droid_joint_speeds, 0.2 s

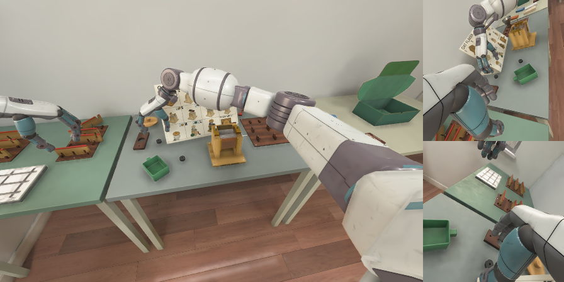R joints 101 37 -72 77 96 -63 -34, 860 -119 112, -1 2 -100, 40 92 2, 80, tips 22 8 153, 30 108 155, 6 108 154. L joints 120 49 -88 89 112 -63 -36, 791 182 224, 0 0 -100, -33 95 0, 48, tips 21 -24 153, 30 -92 155, 6 -92 154. Torso joints 432. Base. Head -30 41. Camera 211 -43 565, 65 -38 -66, -51 -86 0

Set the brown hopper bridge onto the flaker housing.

[0.04, -0.52, -0.04, -0.72, -0.06, 0.08, -0.19, 0.33, 0.000, 0.000, 0.000, 0.000, 0.000, 0.000, 0.000, 0.000, 0.000, 0.00, 0.00, 0.00, -0.01, 0.00, 0.00, 0.00, 0.60, 0.000, 0.000, 0.000, 0.000, 0.000, 0.000, 0.000, 0.000, 0.000, -0.001, 0.000, 0.000, 0.00, 0.00, 0.00]
